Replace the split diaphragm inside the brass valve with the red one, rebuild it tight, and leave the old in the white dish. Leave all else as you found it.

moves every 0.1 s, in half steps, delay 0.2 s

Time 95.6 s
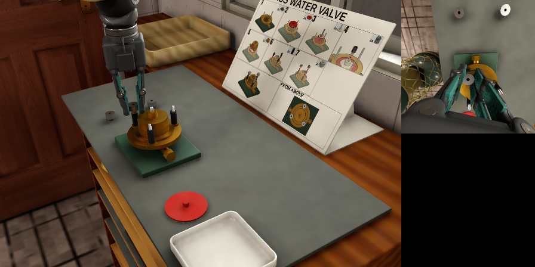C532 R460602444500600500598500519020e425486345

R500500500500454500500e547500484
R500500500500406500500
R502500499500390500500e602508470
R500500500500388500500
R500500500501388502500
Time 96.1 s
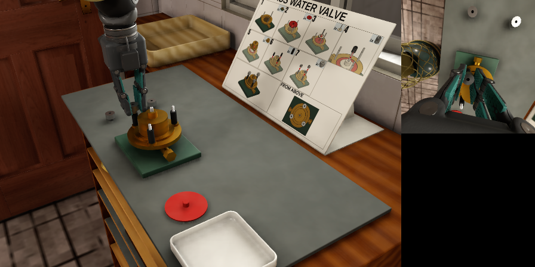C532 R460602444501600500586500551020e433486342

R502500499501390502500e606526477
R502500499499390502500
R502500499499390502500e601538483
R502500499500390500500
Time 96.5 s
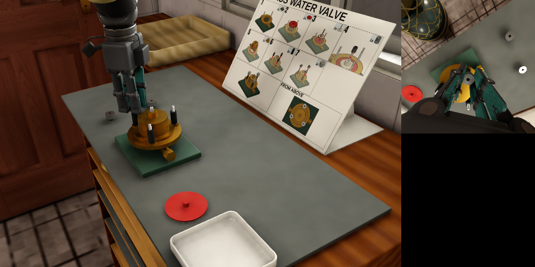C532 R460602444501600500520500598020e454490337

R502500499500388500500e590546488
R502500499500388500500
R502500499500390500500e581552493
R502500499500390500500
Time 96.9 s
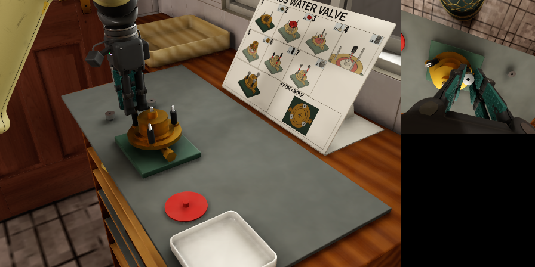C532 R460602444501600500441500580020e474498334

R502500499498390501500e568554499
R502500499498390501500
R502500499500390500500e559554501
R502500499500390500500
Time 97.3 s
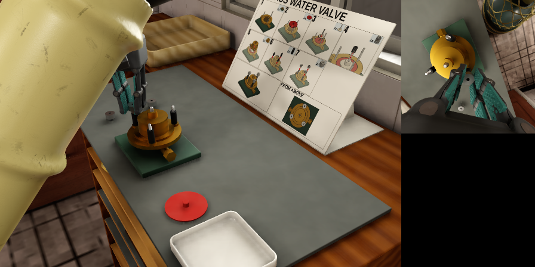C532 R460602444501600500401501510020e490509333

R502500499500390500500e549554502
R502500499500390500500
R503500497500390500500e541552505
R503500497500388500500
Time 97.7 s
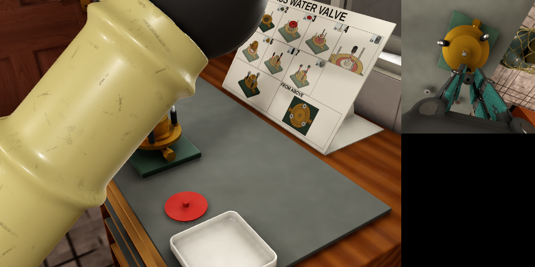C532 R460602444500600500425500433020e501520333

R503500497500388500500e533548507
R501500498499390498500e530550510
R501500498499390498500
R503500497500392500500e523542508
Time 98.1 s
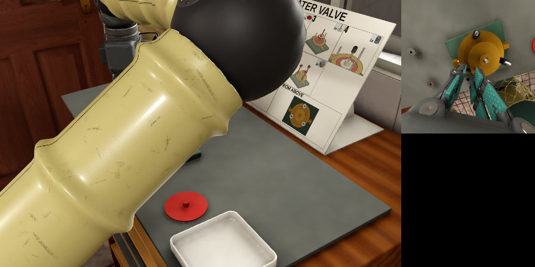C532 R460602444500600500500500400020e509531335

R503500497500404500515
R503500497500474500510e505512503
R499500498500554500500
R496500501500598500500e478462496
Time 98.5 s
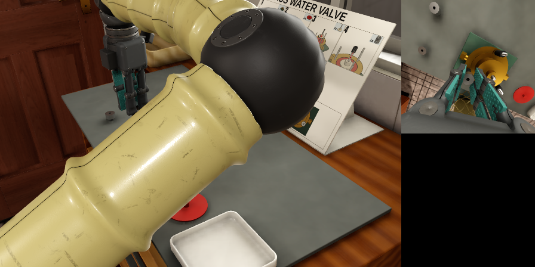C532 R460602444500600500570501429025e514540336

R496498501500610500500
R500500500498612501500e474456495
R498498501498610501500
R498498501500610500500e469456494
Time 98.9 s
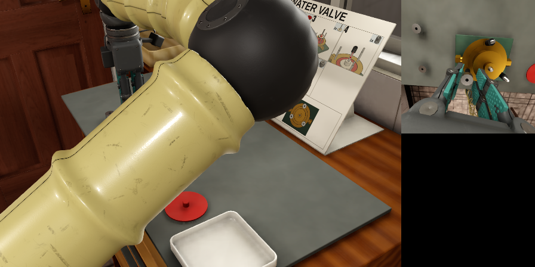C532 R460602444500600501519501402030e510533335

R498498499500610500500
R498498499500610500500e461452495
R498498501500610500500
R498500501500610500500e455450495
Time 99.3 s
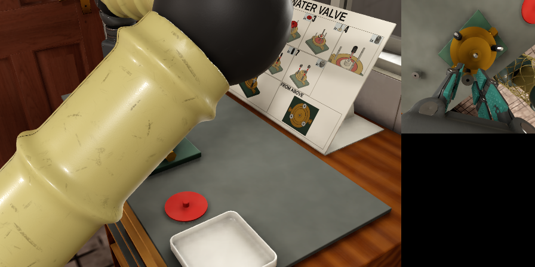C532 R460602444500600500441500420030e503523333

R500498500500612500500
R500498500500612500500e448450499
R498498501500610500500
R498500501500610500500e438450502
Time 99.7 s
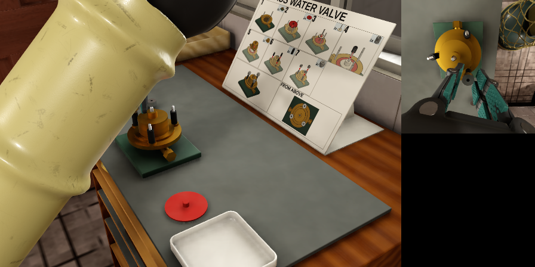C532 R460602444500600500400500490030e493512333

R500498500500610500500
R500498500500610500500e426452505
R498498501500610500500
R498500501500610500500e417458510
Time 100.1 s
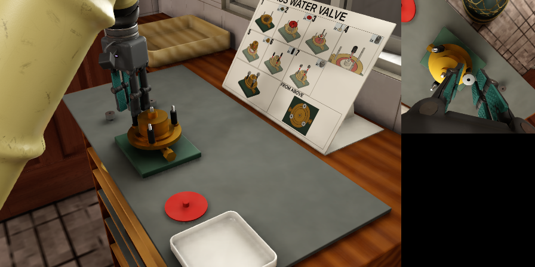C532 R460602444500600500426500567030e479501333

R498500501500610500500
R500500500500610500500e412466513
R500500500500610500500
R498500501500610500500e406476519
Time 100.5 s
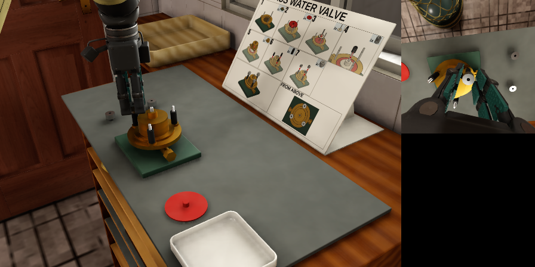C532 R460602444500600500500500600030e461492336

R498498501500610500500
R500500500500610500500e403486524
R500500500500606500482
R500500500499572498500
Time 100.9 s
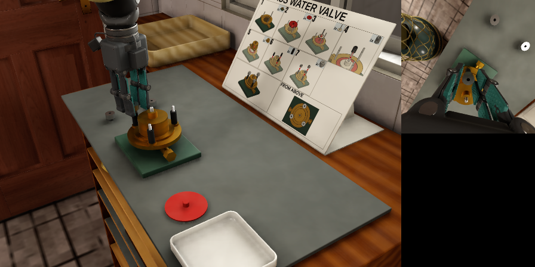C532 R460602444499600500574500567030e441487340

R500500500499530498500
R500500500
hold
hold
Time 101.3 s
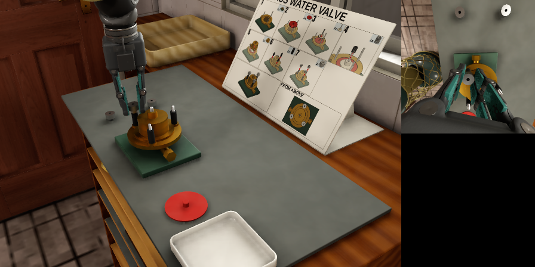C532 R460602444500600500598500519022e426486344

hold
hold
R500500500500454500500e549500483
R500498500500408500500
R500498500501390502500e606510469
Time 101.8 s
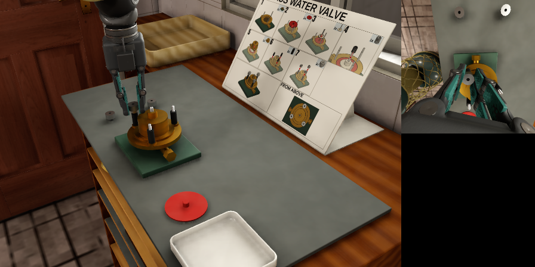C532 R460602444500600500598500520021e426486344

R500498500501388502500
R500498500501388502500e607522475
R500498500500388500500
R499498498500388500500e601534481
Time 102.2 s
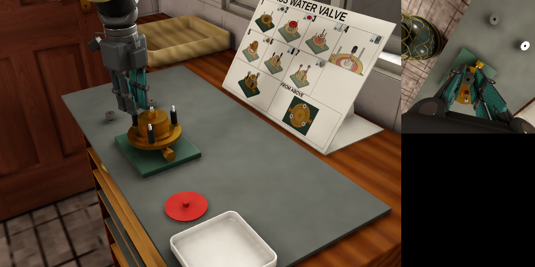C532 R460602444501600500559500581021e445488339

R499498498498390501500
R501498498498390501500e592544487
R501498498498390501500
R501498498498390501500e581548493
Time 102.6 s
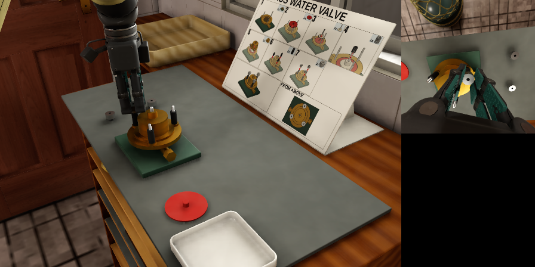C532 R460602444501600500478500598021e466494334

R501498498500390500500
R501498498500390500500e570552498
R501498498499390498500
R501498498499390498500e561554501
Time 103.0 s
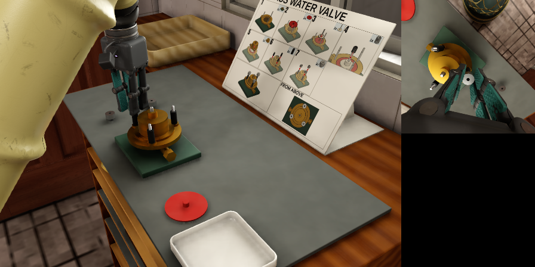C532 R460602444500600501413500550021e484504333

R501498498499390498500
R503498497500388500500e551552502
R503498497499390498500
R503498497499390498500e541550505
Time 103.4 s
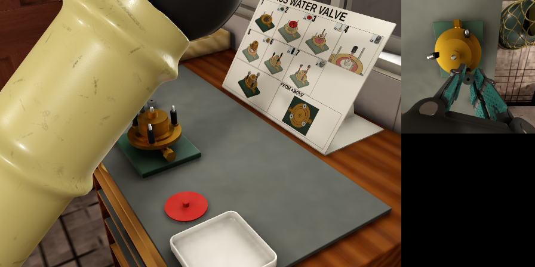C532 R460602444500600500405500469021e497516333

R503498497499390498500
R503498497500390500500e537550506
R503498497500390500500
R503498497500390500500e529546506
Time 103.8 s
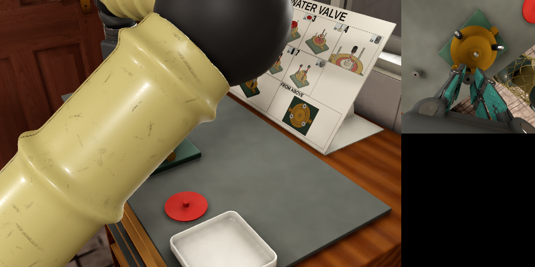C532 R460602444500600500459500409021e505526334

R503498497499402498514
R503498497500476500508e506512500
R502498499500560500500
R498500501500602500500e476460495
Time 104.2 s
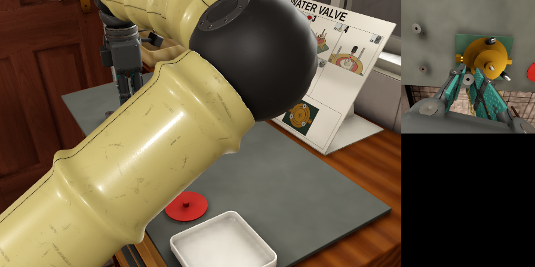C532 R460602444500600500536500407023e511536336

R496500499500612500500
R498500499500612500500e467452493
R498498501500610500500
R498498501500610500500e463452496
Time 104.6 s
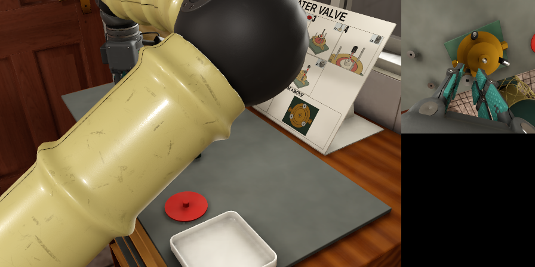C532 R460602444500600500476500403029e507529334

R498498501500610500500
R500500500500610500500e455452497
R498498501500610500500
R498498501500610500500e447450497
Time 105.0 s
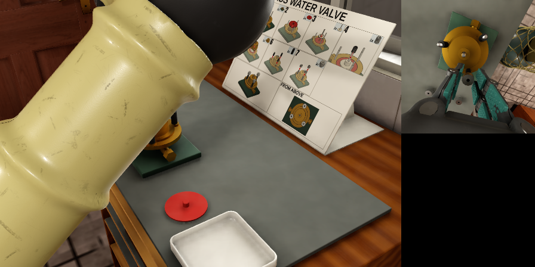C532 R460602444500600500412500452029e499518333

R498498501500610500500
R500500500501610502500e440450501
R500498500501610502500
R500498500500610500500e428452504
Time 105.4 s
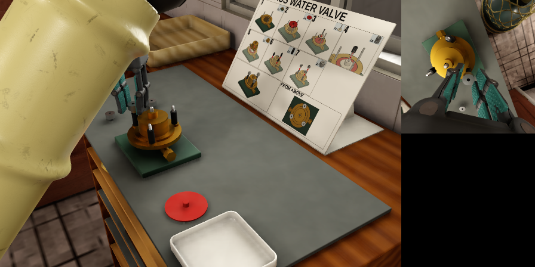C532 R460602444500600500406500533029e487507333

R498498501500612500500
R498500501500610500500e419458509
R498500501500610500500
R500500500500610500500e412466513
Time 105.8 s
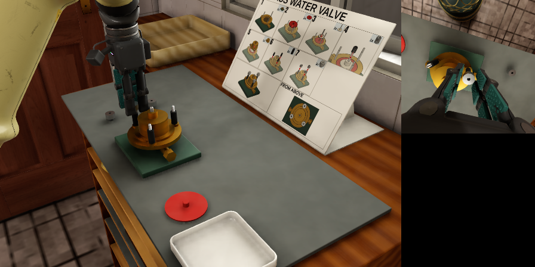C532 R460602444500600500461500592029e472497334

R500498500500610500500
R500498500500610500500e406474519
R498500499500610500500
R498500501500610500500e403486524
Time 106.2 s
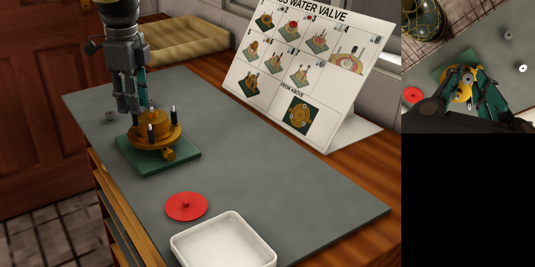C532 R460602444500600500542500591029e452489337

R498500501500604500482
R500500500500568500500
R500500500500526500500
hold
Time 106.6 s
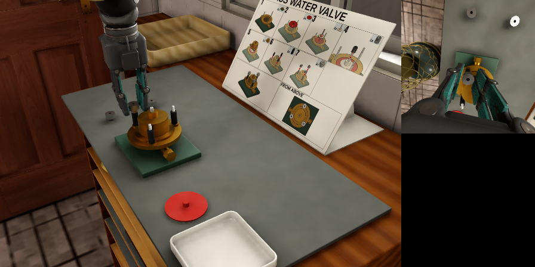C532 R460602444500600500595500531026e432486342

hold
hold
hold
hold
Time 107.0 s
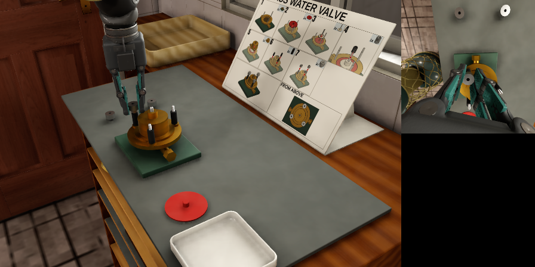C532 R460602444500600500598500519020e428486343

R500498500499454498500e544500487
R500496500499408498500
R502496499501392502500
R502496499501390502500e606518471
R500496500500390500500
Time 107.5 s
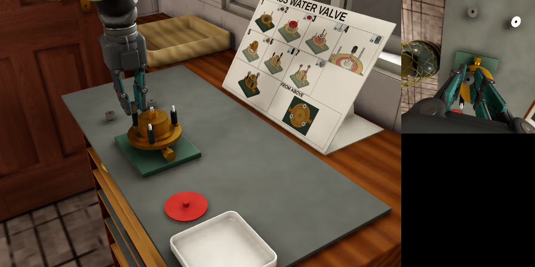C532 R460602444501600500586500551020e436486341

R500494500500390500500e603528476
R500494500500390500500
R502494499499390502500
R502494499499390502500e590544486
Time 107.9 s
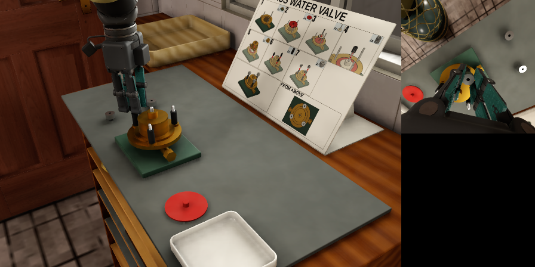C532 R460602444501600500521500598020e457491336

R501494498500390500500e588546487
R501494498500390500500
R501494498500390500500e574550495
R501494498500392500500
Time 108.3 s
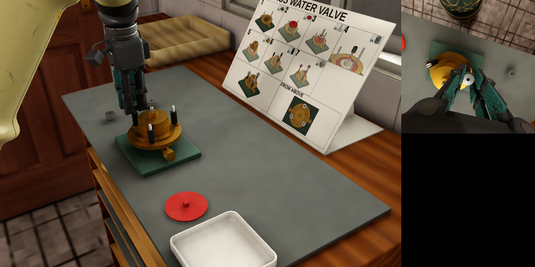C532 R460602444500600500442500581020e476500333

R501494498500390500500e564552498
R501494498500390500500
R501494498500390500500e555554503
R501492498500390500500
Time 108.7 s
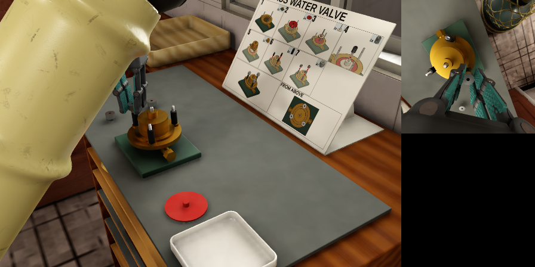C532 R460602444500600500401500512020e491510332

R501492498500390500500e545550503
R501492498499392498500e542550507
R503492497500392500500e537550506
R503492497500390500500e533546505
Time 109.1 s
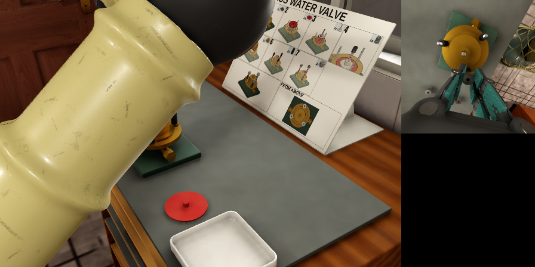C532 R460602444500600500424500435020e502521333

R503492497499390498500e529544508
R503492497499390498500e528544509
R503492497500390500500e523542508
R503492497500392500500e521538506
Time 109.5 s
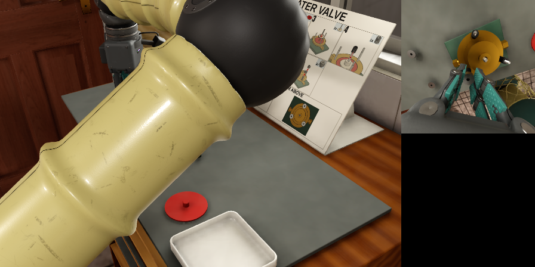C532 R460602444500600500496500400020e510532335

R503492497499394498500e519538507
R503492497499396498500e517536508
R503492497500396500500e516534506
R501498498500394500500e515534508
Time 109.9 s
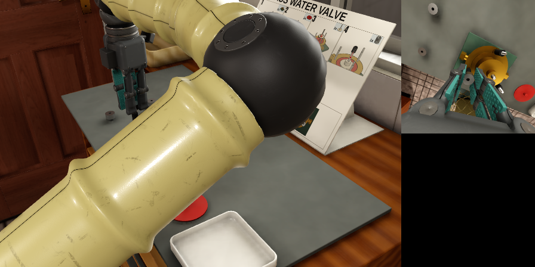C532 R460602444500600500570500429020e514542337

R501500498499396498500e514536511
R501502498499428498500
R501502498498468499500
hold
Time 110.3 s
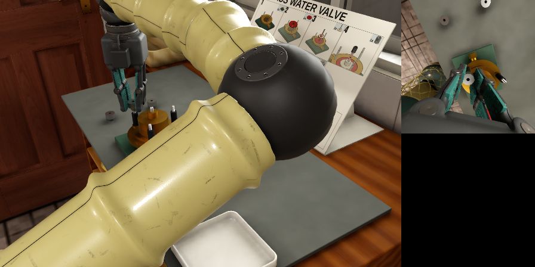C532 R460601444499600501600501499020e518549338

hold
R501488498
R501476502499504498500
R491476534499524498500
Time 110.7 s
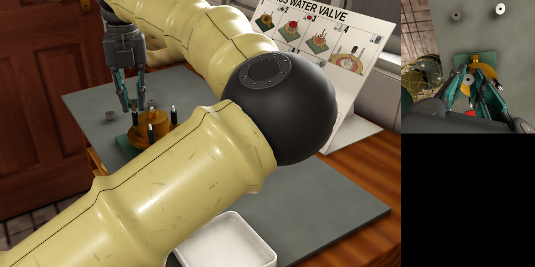C532 R460601444499600500599501513020e518551339

R477490571500542500500e456482563
R469516599498550501500e447494582
R471538607500552500500e445506589
R473556600502554499500e448514584
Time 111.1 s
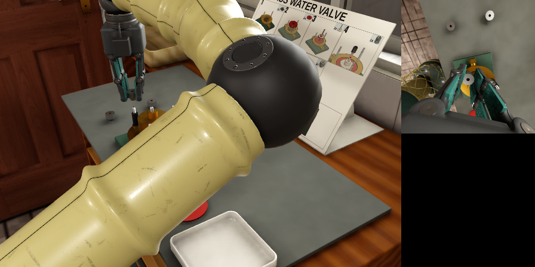C532 R459597451499600500600501497020e513547345

R475570591502554499500e452522577
R478576573502554499500e462526561
R484572553502552499500e471520544
R490558530502552499500e483514526
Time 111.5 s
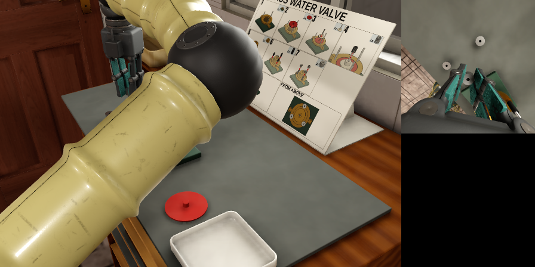C532 R453608473499600499591500459020e502550363

R494540516502550499500e491508513
R495520506502532499500e497502505
R498506501
hold
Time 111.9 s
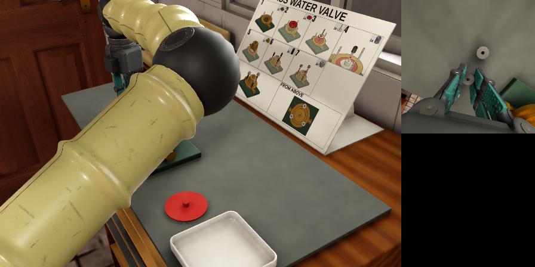C532 R451621481500600500569500428020e497554370

hold
hold
hold
R498506501
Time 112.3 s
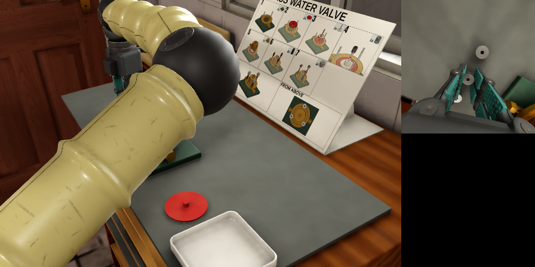C532 R451621481500600500565500424020e497554371

R498512501
R499512498
R499508498500500500515
R500504500500500500513
hold
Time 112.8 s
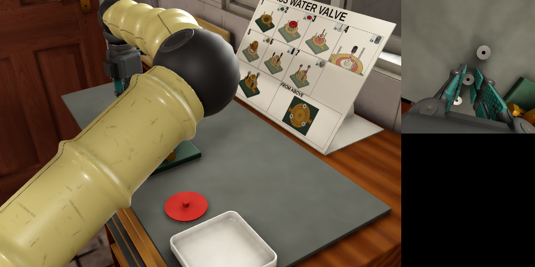C532 R450623481500600500565500424020e497554371

hold
hold
hold
R500478500
R501454496500504500489
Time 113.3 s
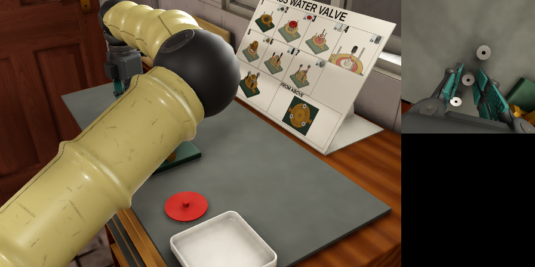C532 R451624481500600500565500424033e497554371

R503428474500528500500e502458472
R506414448500552500500e512442449
R513414415500562500500e525430422
R516424391498566501500e533430401
